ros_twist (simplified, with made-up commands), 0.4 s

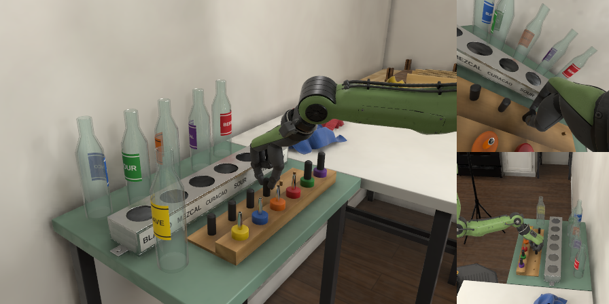R 470 -339 860, 0 0 -100, 85 -52 0, 2, tips 15 34 124, 16 59 125, 6 44 65, -10 41 57. Base. Camera 330 396 1237, 27 -88 -38, -96 -29 -1

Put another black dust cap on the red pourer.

twist: {linear: {x: 0.000, y: 0.001, z: 0.108}, angular: {x: 0.00, y: 0.00, z: -0.13}}
gripper: {position: 0.000}
thumb: {thumb_x: 0.000, thumb_y: 0.000, thumb_z: 0.000}
index: {index_x: 0.000, index_y: 0.000, index_z: 0.000}
middle: {middle_x: 0.000, middle_y: 0.003, middle_z: -0.005}
ring: {ring_x: 0.000, ring_y: 0.003, ring_z: -0.004}
cmd_vel: {linear: {x: 0.000, y: 0.000}, angular: {z: 0.000}}
